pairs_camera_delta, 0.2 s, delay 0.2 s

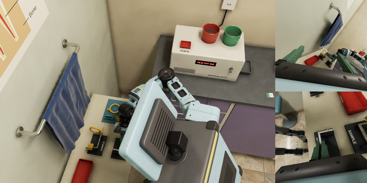R -86 304 1454, -11 95 31, -98 -16 14, 5. L -275 554 947, -33 -73 60, 89 -45 -7, 110. Base. Camera 1426, -2 -57 -82

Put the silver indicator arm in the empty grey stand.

R: position x=-1 y=+2 z=+1 rotation rx=+0.4 ry=-0.1 rz=+0.0 grip=-5 | L: position x=+0 y=+0 z=+0 | base forward=+0 left=+0 turn_left=+0.0
